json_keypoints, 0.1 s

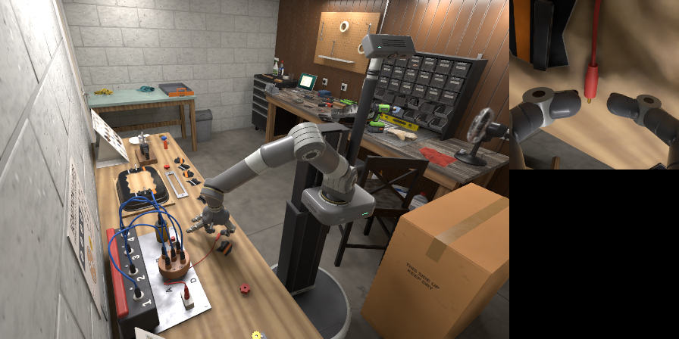R -52 -518 28, -19 9 -98, -56 -83 3, 23, tips 0 -24 158, 30 125 157, 0 22 160, -30 124 157. Base. Camera 818 -739 867, -80 35 -49, 37 93 5
{"arm": {"points": [-29.3, -529.1, 144.9, -40.1, -499.8, 27.0, -64.3, -535.7, 28.3], "thumb": [0.0, -24.3, 157.8], "index": [30.3, 124.7, 157.0], "middle": [0.0, 22.2, 160.0], "ring": [-30.3, 124.4, 157.3]}, "base": [0.0, 0.0, 0.000]}

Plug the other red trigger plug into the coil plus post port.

{"arm": {"points": [-27.0, -529.0, 128.3, -39.6, -498.1, 10.9, -64.0, -535.8, 12.2], "thumb": [0.0, -25.3, 157.8], "index": [30.3, 124.8, 157.2], "middle": [0.0, 23.0, 160.0], "ring": [-30.3, 124.6, 157.2]}, "base": [0.2, 0.0, 0.000]}
